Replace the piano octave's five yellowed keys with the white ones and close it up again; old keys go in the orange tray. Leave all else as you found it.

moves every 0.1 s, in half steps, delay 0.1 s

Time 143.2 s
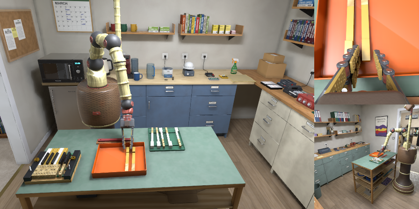C525 R455705520507581442401500489030e424552595

R476432504483506493500
R452440487481512487500
R426454468481520478500
R397472452481528470500
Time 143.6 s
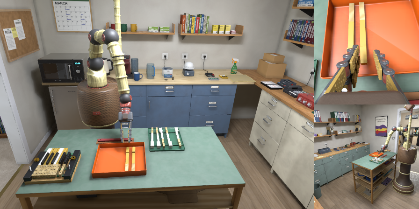C525 R449692519508573432400506494030e415547600

R380480445483532464500
R371484449482532460500
R366484458480532457500
R363486470479534453500
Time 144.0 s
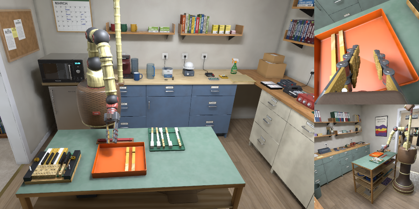C525 R425689508510562422406532513030e399550598

R360484481480534449500
R359486493479532447500
R358486504478530442500
R360492521477530438500
